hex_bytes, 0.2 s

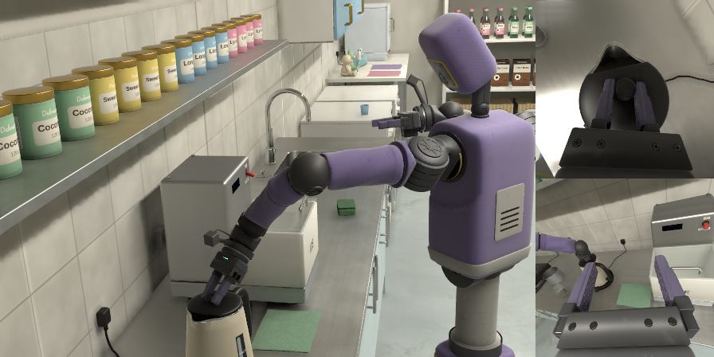R 258 390 1639, -100 7 -6, -5 16 99, 68. L -153 660 1285, -52 70 -50, -69 0 72, 23. Camera 1807, -2 30 95, 100 5 0

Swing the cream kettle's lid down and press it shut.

7FD80081F80080080000083480A7CD7FB8087F9716
